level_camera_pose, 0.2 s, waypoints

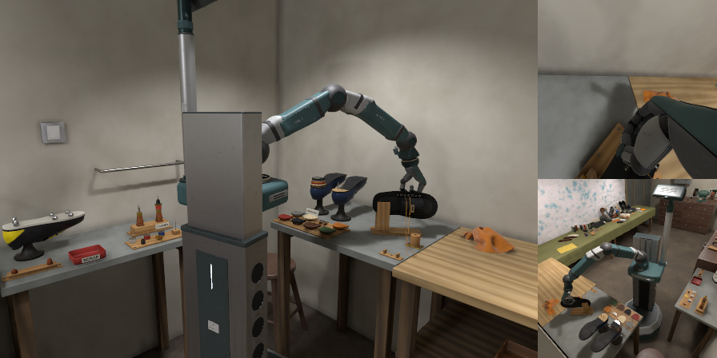R 569 341 1370, -35 92 16, 93 36 -8, 0, tips 18 38 106, 19 52 108, 6 44 74. Base. Camera 495, 0 19 98, 100 0 0
R642585592465592516593536492000t500500500i500500500m500500500 B500500500

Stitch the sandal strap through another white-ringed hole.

Rt500502498i501496498m500500497
